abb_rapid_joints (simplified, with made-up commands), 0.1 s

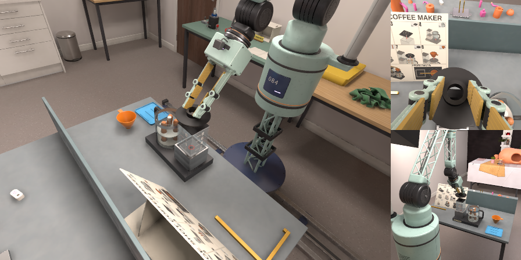R joints -2 37 144 5 -38 2, 700 1 326, 61 -3 -79, -8 -100 -2, 46. Torso joints 344. Camera 1118 428 767, -53 -52 -68, -75 66 7
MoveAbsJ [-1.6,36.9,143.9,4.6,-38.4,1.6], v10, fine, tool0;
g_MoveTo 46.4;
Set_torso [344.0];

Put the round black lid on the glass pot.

MoveAbsJ [3.2,37.8,143.9,6.5,-39.6,0.1], v400, fine, tool0;
g_MoveTo 42.8;
